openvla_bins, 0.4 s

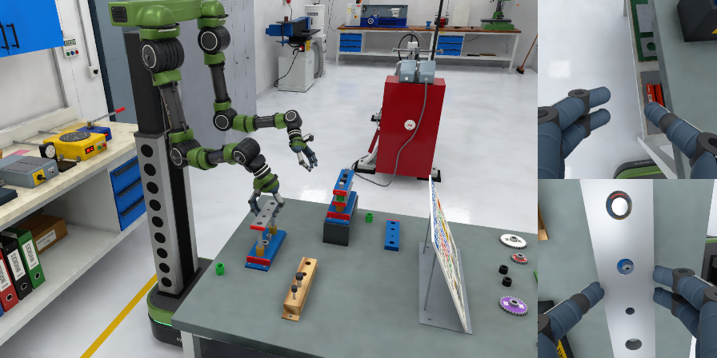R -9 118 1459, 0 90 44, -95 -14 28, 43, tips 0 -30 144, 12 30 146, -12 30 146. L 194 -59 1899, 51 85 11, -48 39 -79, 32, tips 0 25 145, 12 -24 147, -12 -23 146. Base. Camera 1760, -1 -90 -43

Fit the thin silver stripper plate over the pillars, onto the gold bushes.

129 160 144 128 128 128 56 128 128 128 128 128 128 128 128 128 128 128 128 128 128 128 64 128 128 128 128 128 128 128 128 128 128 128 128
